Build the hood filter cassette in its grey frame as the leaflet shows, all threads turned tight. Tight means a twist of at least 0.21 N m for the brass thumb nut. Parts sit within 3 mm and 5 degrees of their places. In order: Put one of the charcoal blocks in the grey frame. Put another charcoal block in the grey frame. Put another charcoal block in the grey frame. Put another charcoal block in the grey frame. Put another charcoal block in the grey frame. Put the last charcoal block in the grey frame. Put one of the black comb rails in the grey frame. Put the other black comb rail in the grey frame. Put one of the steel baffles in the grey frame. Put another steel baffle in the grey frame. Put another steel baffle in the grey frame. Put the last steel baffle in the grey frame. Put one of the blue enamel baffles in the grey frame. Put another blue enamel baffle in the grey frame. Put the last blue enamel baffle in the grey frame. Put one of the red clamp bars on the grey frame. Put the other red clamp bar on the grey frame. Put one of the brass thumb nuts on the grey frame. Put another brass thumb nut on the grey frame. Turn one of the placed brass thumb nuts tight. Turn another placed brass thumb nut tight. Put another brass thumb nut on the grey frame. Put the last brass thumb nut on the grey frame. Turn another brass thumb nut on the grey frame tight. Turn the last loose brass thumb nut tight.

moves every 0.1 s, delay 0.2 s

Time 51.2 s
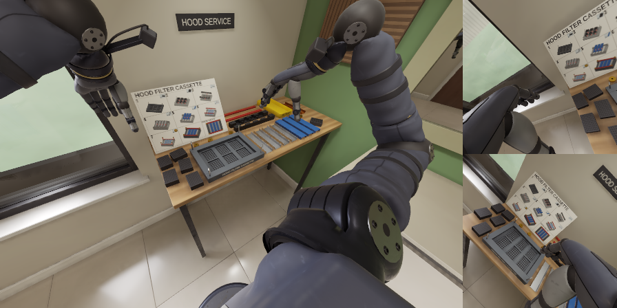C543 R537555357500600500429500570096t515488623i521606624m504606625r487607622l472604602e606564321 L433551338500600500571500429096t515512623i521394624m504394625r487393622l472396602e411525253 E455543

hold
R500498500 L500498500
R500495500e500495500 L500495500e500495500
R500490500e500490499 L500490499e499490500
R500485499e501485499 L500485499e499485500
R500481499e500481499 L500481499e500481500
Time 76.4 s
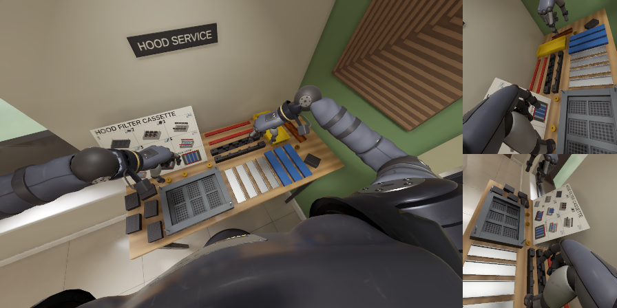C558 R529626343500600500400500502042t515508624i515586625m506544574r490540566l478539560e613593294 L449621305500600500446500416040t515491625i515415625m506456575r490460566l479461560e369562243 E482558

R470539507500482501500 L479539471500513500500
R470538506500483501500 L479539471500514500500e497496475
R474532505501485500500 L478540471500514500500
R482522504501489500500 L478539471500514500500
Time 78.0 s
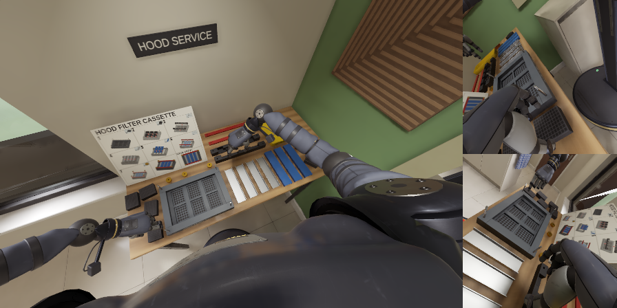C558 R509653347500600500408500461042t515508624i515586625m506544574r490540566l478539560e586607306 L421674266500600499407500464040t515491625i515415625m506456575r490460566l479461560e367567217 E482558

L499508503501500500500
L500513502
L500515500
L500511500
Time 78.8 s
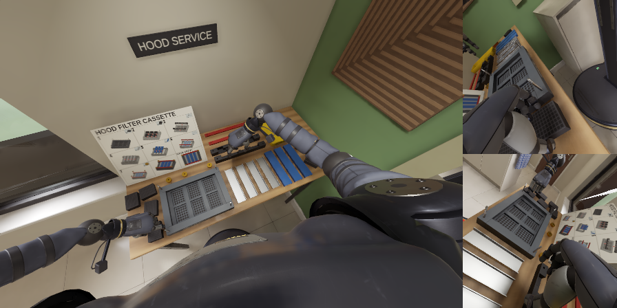C558 R509653347500600500408500461042t515508624i515586625m506544574r490540566l478539560e586607306 L421680267500600500407500464036t515489625i515418626m506456575r490460566l479461560e368572220 E482558

L501500500500500500500t500497499i500505499m500500499r500500499l500500499
Lt500490499i500510499m500500497r500500497l500500497
Lt501485498i501514498l501500497
Lm500500497r500500497
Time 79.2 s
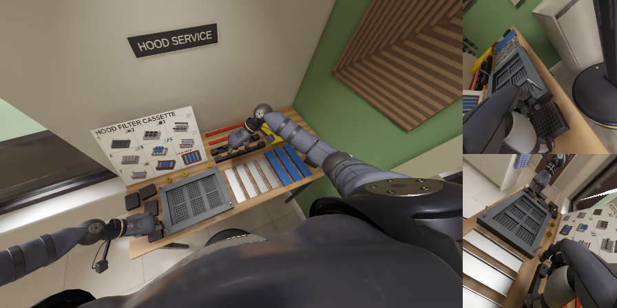C558 R509653347500600500408500461042t515508624i515586625m506544574r490540566l478539560e586607306 L421681267500600500406500465034t515487624i515420625m506456574r490460566l478461560e368572220 E482558

Lt501484498i502515498m500500497r500500497l501499498
L500498500m500500497l501500498
L500490500m500500497r500500497l500500498
L500480500m500500497r500500497l500500498e496485495
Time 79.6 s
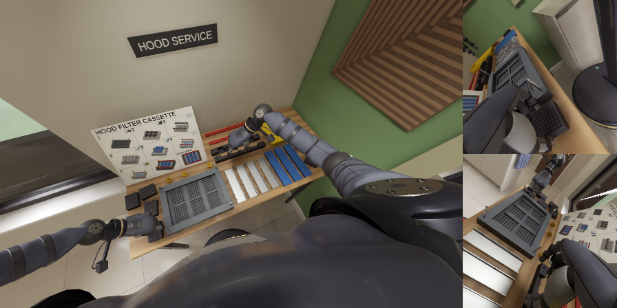C558 R509653347500600500408500461042t515508624i515586625m506544574r490540566l478539560e586607306 L421680267500600500406500465032t515486624i515421625m506456570r490460562l479460556e368572220 E482558

L500465500e495477488
L502454502m500500497r500499497l500499498e496475482
L507456506500499500500
L514465512501499499500m500500497r499499498l500499498
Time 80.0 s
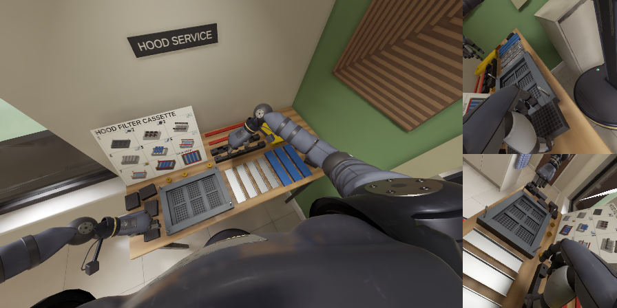C558 R509653347500600500408500461042t515508624i515586625m506544574r490540566l478539560e586607306 L421671267500600501406500465032t515486624i516421625m506456567r491460559l479460554e367566217 E482558

L522478522
L529488530501500499500
L535496535502499498500m500499499r500498499l500499499
L539501537503499498500e506514548
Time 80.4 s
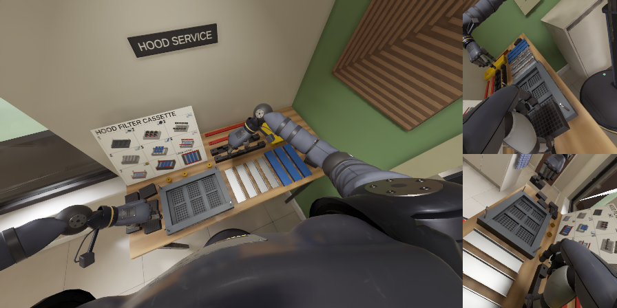C558 R509653348500600501408500461042t515508624i515586625m506544574r490540566l478539560e586607306 L427656273500600502407501464032t515486624i516421625m506456564r490459557l478459552e366561216 E482558

L540503537503499498500e510515551
L540502537
L540502537502499498500
L539502538503498498500
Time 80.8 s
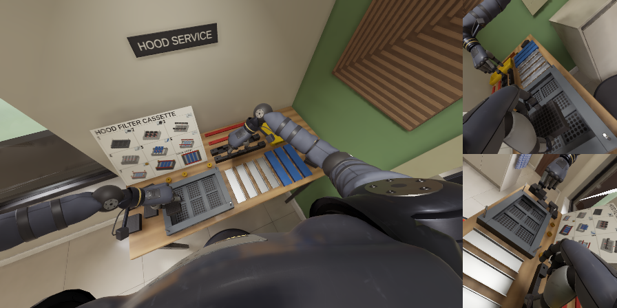C558 R509653347500600500408500461042t515508624i515586625m506544574r490540566l478539560e586607306 L443656289503600505407504463032t515486624i516421625m506455563r490457556l478458551e368567235 E482558

L539503538503498498500
L538503537503499499500
L534506532503499499500
L528510527
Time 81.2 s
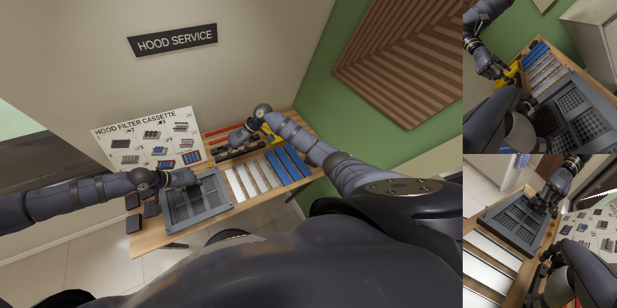C558 R509653347500600500408500461042t515508624i515586625m506544574r490540566l478539560e586607306 L463657308505599509408508462032t515486624i516421625m506455563r490457556l478458551e377575254 E482558

L518518518502499499500
L509523510
L503522502
L500516500
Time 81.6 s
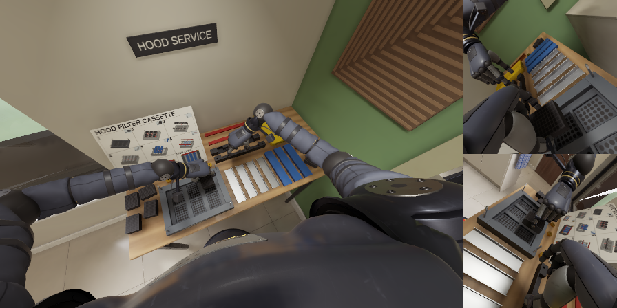C558 R509653347500600500408500461042t515508624i515586625m506544574r490540566l478539560e586607306 L473663319506599511409510461032t515486624i516421625m506455563r490457556l478458551e387583265 E482558

L499509499
hold
hold
hold
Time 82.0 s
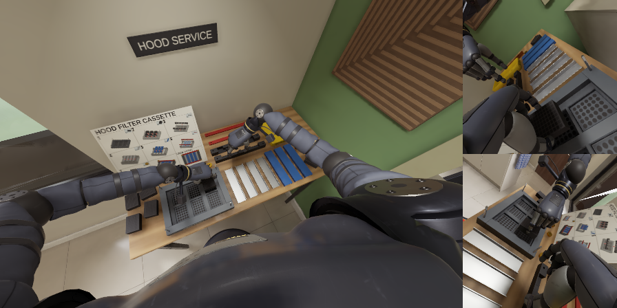C558 R509653347500600500408500461042t515508624i515586625m506544574r490540566l478539560e586607306 L474669319506599512409511461032t515486624i516421625m506455563r490457556l478458551e390587266 E482558

L499502500
L498505501500501500500
L499507501
L500508500e503500503
L500510499e503502502
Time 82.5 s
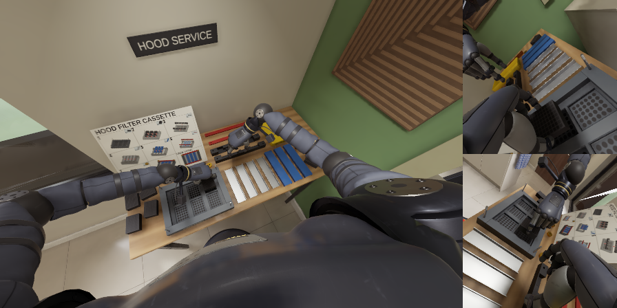C558 R509653347500600500408500461042t515508624i515586625m506544574r490540566l478539560e586607306 L474670319506599512408511461032t515486624i516421625m506455563r490457556l478458551e390587266 E482558

L499511500e504503502
L500510500e504504501
L500508500e503503501
L500505498e501502499
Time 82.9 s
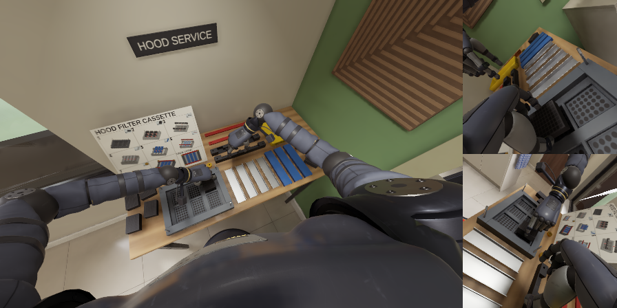C558 R509653347500600500408500461042t515508624i515586625m506544574r490540566l478539560e586607306 L473674319506599512408510462032t515486624i516421625m506455563r490457556l478458551e392588267 E482558

L499502498e499501498
L499502499498500501500e502498504
L500503501495500503500
L501503503494500503500
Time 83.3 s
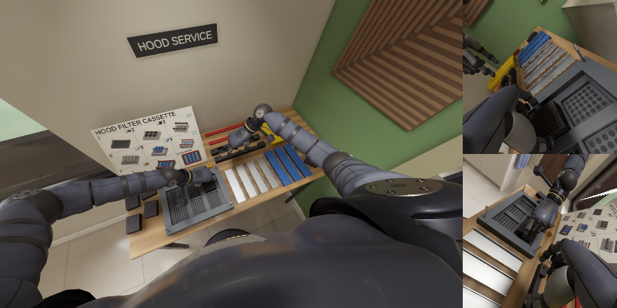C558 R509653347500600500408500461042t515508624i515586625m506544574r490540566l478539560e586607306 L473677319506599512408511462032t515486624i516421625m506455563r490457556l478458551e392589267 E482558

L502503503494500503500
L501503502495500503500
L501503501497501502500
hold
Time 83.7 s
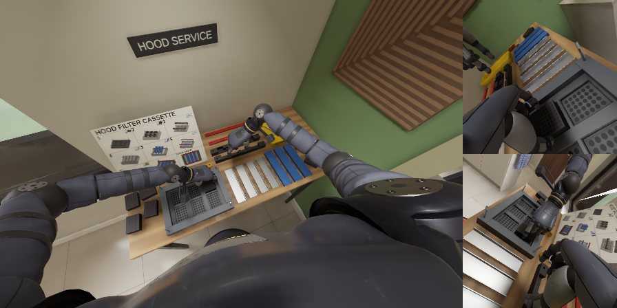C558 R509653347500600500408500461042t515508624i515586625m506544574r490540566l478539560e586607306 L473678320502600504408504461032t515485624i516421625m506455563r490457556l478458551e395588272 E482558

L501500500499500500500
hold
hold
Lt501489499i500512499
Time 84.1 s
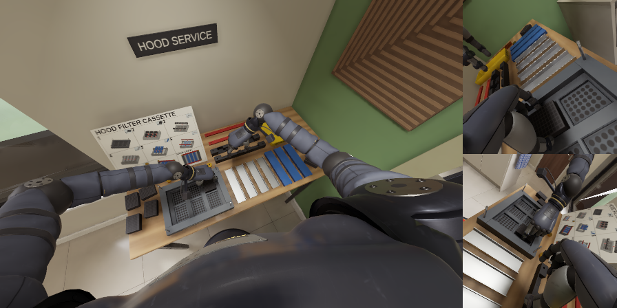C558 R509653347500600500408500461042t515508624i515586625m506544574r490540566l478539560e586607306 L474679320501600501408501462032t515485624i516421625m506455563r490457556l478458551e397587273 E482558

Lt500496500i500504500
L500500500500499500500t500501500i500499500
Lt500502500i501498500
Lt500503500i500497500
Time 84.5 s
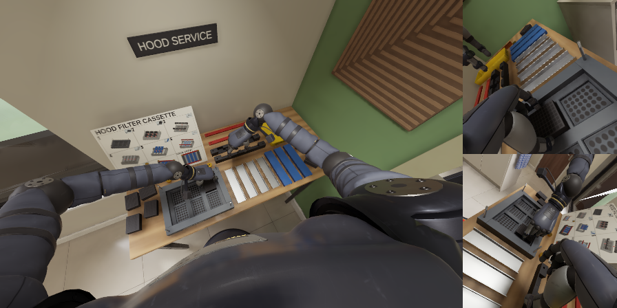C558 R509653347500600500408500461042t515508624i515586625m506544574r490540566l478539560e586607306 L474679320501600500408501461033t515486624i515420626m506455563r490457556l478458551e397587274 E482558

Lt500503500i500497500
Lt500503500m500500501
L500498499t500503500i500497500m500501505r500501502l500500503
L503489498500501500500m500500506r500502506l501502505
L502482497500502500500m500500506r500501504l501503506
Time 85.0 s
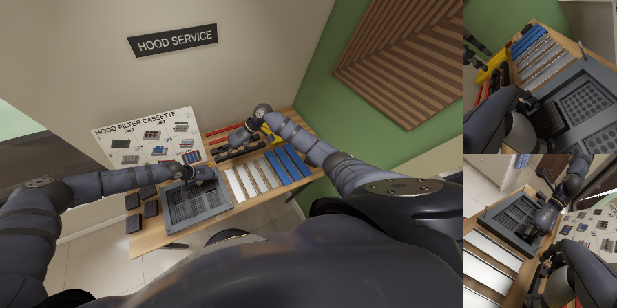C558 R509653347500600500408500461042t515508624i515586625m506544574r490540566l478539560e586607306 L474679320501600500408501461039t515490624i515416626m506455563r490457556l478458551e397588273 E482558

L485486491500503501500m500500506r500503504l500501503e484486494
L464494483m500501505r500502503l500500502e474486482
L454498479500502500500r500502503l500500502e470488473
L451500478500503499500r500500502e471491467
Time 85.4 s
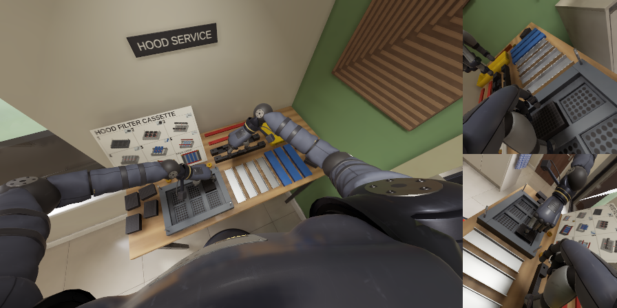C558 R509653347500600500408500461042t515508624i515586625m506544574r490540566l478539560e586607306 L469674317500600500407500464042t515492624i515414626m506456572r490460562l478460557e393583272 E482558

L451501478500503500500m500500501r500500502
L453500479500503500500r500499501l500500501
L454500480500503500500r500499501
L453500479499503500500r500499501
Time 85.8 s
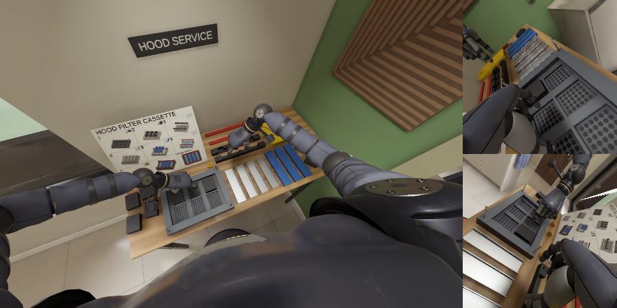C558 R509653348500600500408500461042t515508624i515586625m506544574r490540566l478539560e586607306 L449674307500600501406500467041t515492624i515414626m506457574r490461565l478460559e381580259 E482558

L452500479499503500500l501501501e485493466
L452501480500503500500e488493469
L454501481e490492472
L458500482500502501500
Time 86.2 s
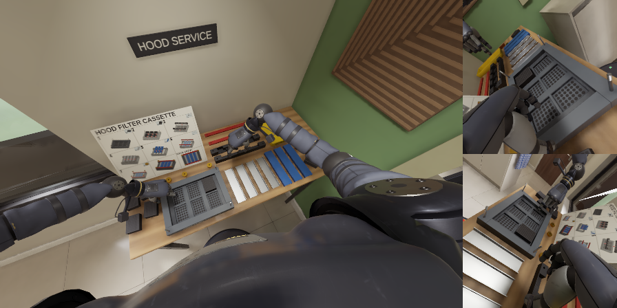C558 R509653347500600500408500461042t515508624i515586625m506544574r490540566l478539560e586607306 L430674299500600500404500471041t515492624i515414626m506457574r490460566l478461559e373578242 E482558

L469500487500502501500
L481500492
L492500496500501500500
hold
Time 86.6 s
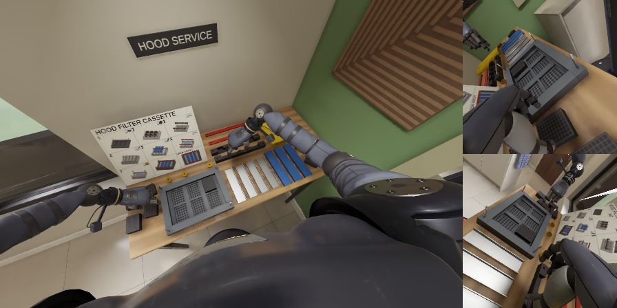C558 R509653348500600500408500461042t515508624i515586625m506544574r490540566l478539560e586607306 L412674291500600501404500473041t515492624i515414626m506457574r490460566l479461560e370575231 E482558

hold
hold
L500504501499500500500
L500508502499499500500
L501512501
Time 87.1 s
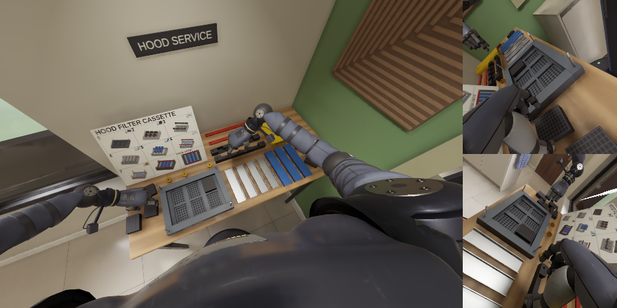C558 R509653347500600500408500461042t515508624i515586625m506544574r490540566l478539560e586607306 L410674290500600501403500474041t515492624i515414626m506457574r490460566l479461560e369574230 E482558

L501515500
L500512500
L500507500t500497500i500504500
Lt500496500
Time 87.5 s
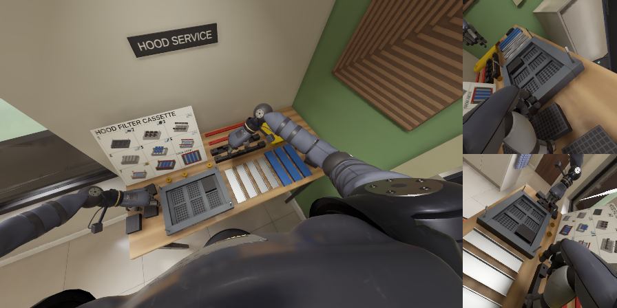C558 R509653347500600500408500461042t515508624i515586625m506544574r490540566l478539560e586607306 L410678291500600500404500473041t515492624i515414626m506457574r490460566l479461560e371578232 E482558

L500501500500501500500t500496500i500504500
Lt500496500i500505500
Li500505500
Lt500497500i500505500
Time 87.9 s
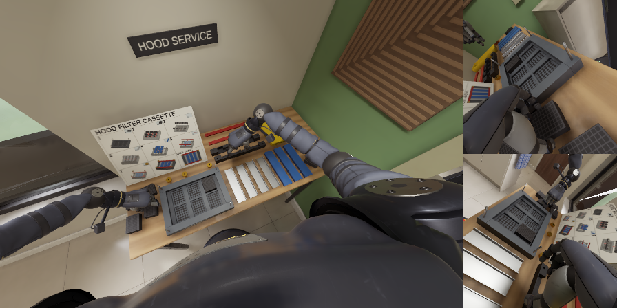C558 R509653347500600500408500461042t515508624i515586625m506544574r490540566l478539560e586607306 L410681291500600500403500474037t515489624i515418626m506457574r490460566l479461560e371579232 E482558

L500500500500499501500t500496500m500500499l500500499
Lt500490499i500509499m500500497r500500498l500500498
L500500499500500500500t501485498i501513498r500500497l501500497
Li501513498m500500497
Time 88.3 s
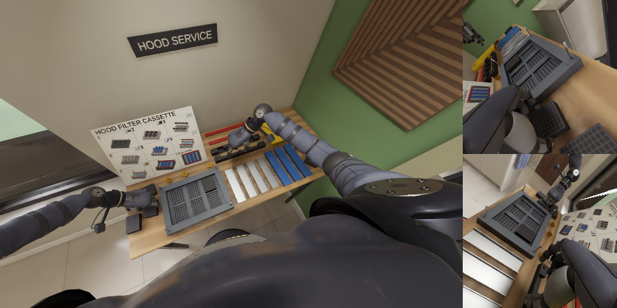C558 R509653347500600500408500461042t515508624i515586625m506544574r490540566l478539560e586607306 L410681291500600500404500474034t515488625i515421626m506457574r490460566l479461560e371579232 E482558

Lt501484498i502516498m500500497r500500497l501500497
L500498500m500500497r500500497
L500492500m500500497l500500497
L501484501m500500497r500500497
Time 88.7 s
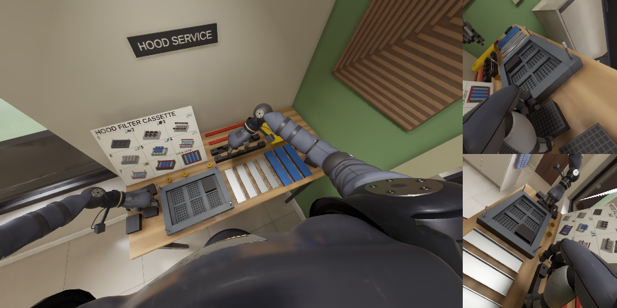C558 R509653347500600500408500461042t515508624i515586625m506544574r490540566l478539560e586607306 L410681291500600500404500474032t515486624i515421626m506457570r490460562l480461556e371579232 E482558

L504475501
L508470503500499501500m500500497r500499497l500499498e494483496
L517474508e496485504
L527482513501498502500
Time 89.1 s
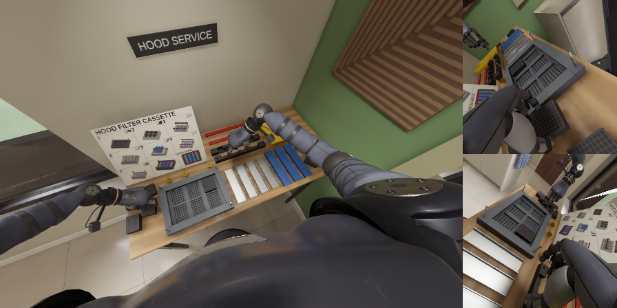C558 R509653347500600500408500461042t515508624i515586625m506544574r490540566l478539560e586607306 L411672291499600500404499473032t515486624i516422626m506457566r491460559l479461554e370575230 E482558

L538491517501497503500m500499498r499499499l500499499
L544496520501496503500
L547499521501496503500e511503537
L547500520502497503500m500499499r500499499l500499499e514503540
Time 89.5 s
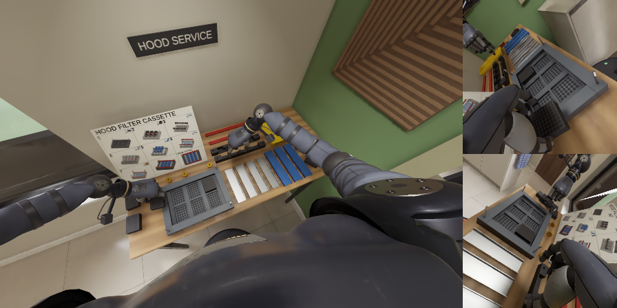C558 R509653348500600500408500461042t515508624i515586625m506544574r490540566l478539560e586607306 L422666296496600501404497471032t515486624i516422626m506456564r490459557l479460552e369571235 E482558

L547499520502497503500
L545500520501496503500
L539501518501496503500
L530503513501497502500
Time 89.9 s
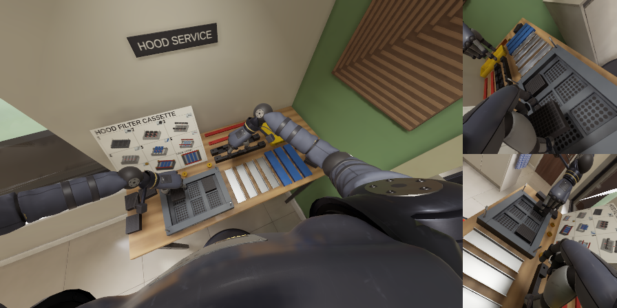C558 R509653347500600500408500461042t515508624i515586625m506544574r490540566l478539560e586607306 L442666305491600503406493466033t515486624i516422626m506455562r490458556l478459551e375573252 E482558

L519506508501498501500
L509508503501499501500
L503506501
L500504500
